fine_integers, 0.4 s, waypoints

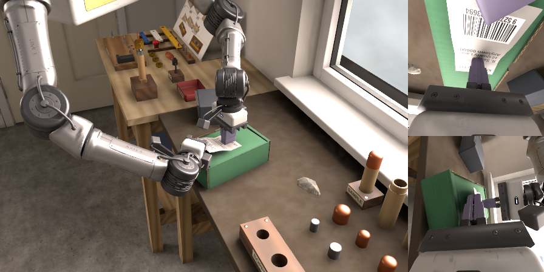R 491 -156 101, -27 94 -20, 11 24 97, 0. L 534 -70 87, 0 0 -100, -91 42 0, 0. Base. Camera 951 -883 738, -43 70 -58, 86 52 -1
49138,-15640,10056,1251,-22313,-17809,38,53420,-7027,8653,16906,-26467,44,0,0,0,0

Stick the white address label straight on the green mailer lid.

49047,-15738,10128,1210,-22334,-17889,1339,53397,-7006,8338,16924,-26457,-81,190,0,-2,5
